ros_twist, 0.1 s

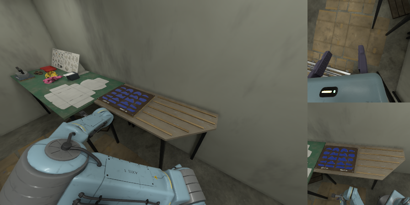R 536 328 105, 43 56 -71, 80 -60 1, 72. Head -26 38. Camera 18 147 620, 71 -35 -62, -44 -90 0

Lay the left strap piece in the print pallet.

finished: true
